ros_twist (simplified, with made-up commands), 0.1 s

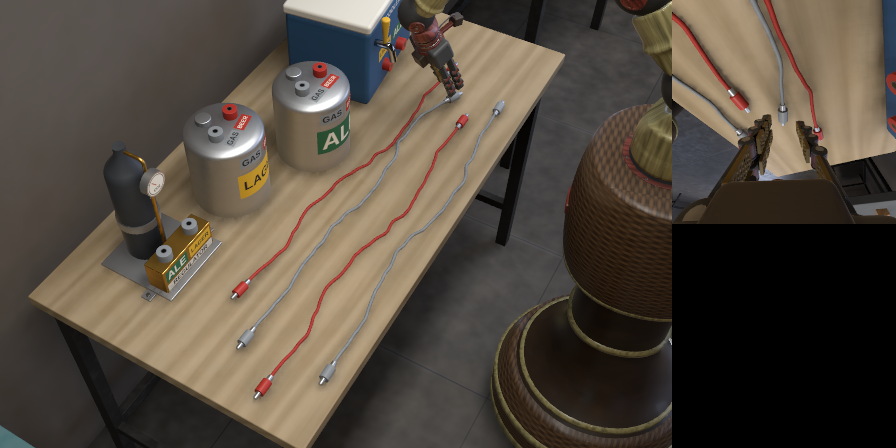R 535 -258 77, -25 -34 -91, 80 -60 0, 39. Base. Camera 314 1349 1460, 19 -61 -77, -96 -29 -1

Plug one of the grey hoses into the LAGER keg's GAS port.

twist: {linear: {x: -0.013, y: 0.000, z: -0.056}, angular: {x: 0.00, y: 0.00, z: 0.00}}
gripper: {position: 0.031}
cmd_vel: {linear: {x: 0.000, y: 0.000}, angular: {z: 0.00}}
